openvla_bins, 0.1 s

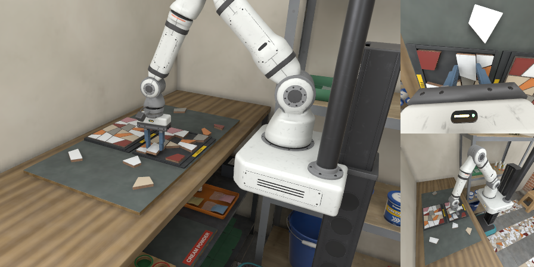R -164 44 1194, -3 91 41, -96 -15 25, 41. Base. Camera 573, 4 -91 -40

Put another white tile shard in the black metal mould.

128 129 128 128 128 128 76 128 128 128
